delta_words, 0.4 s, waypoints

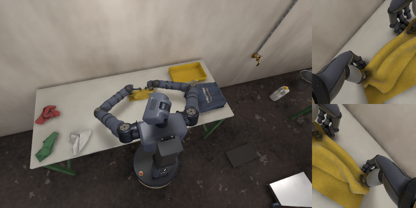R 1 1353 956, 1 100 -2, -47 2 88, 8, tips 16 40 122, 21 62 125, 4 63 125, -12 59 122, -28 61 109. L -179 1354 907, 0 100 -2, 7 -2 -100, 7, tips 16 -38 122, 21 -61 125, 4 -61 125, -13 -57 121, -28 -58 110. Base. Camera 2170, 4 87 50, 100 -5 0

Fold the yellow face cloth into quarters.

R up 8 away 2 tipaway 0 close 8t500510497i499493498m500496499r500499500l500500500 L left 1 up 7 away 1 tipaway 0 close 7t500489496i499509497m500504499r500501500l500501500 B500500501
